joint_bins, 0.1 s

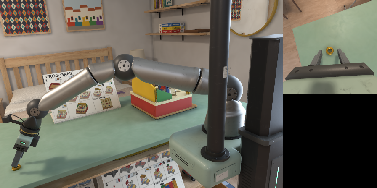R joints -57 69 19 50 -17 34 -5, 368 742 40, 12 48 -87, 97 -24 0, 52. Torso joints 507. Base. Camera -521 612 502, 86 -41 -29, -45 -89 -7

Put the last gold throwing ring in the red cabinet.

127 134 128 120 128 130 127 120 128 128 128 128
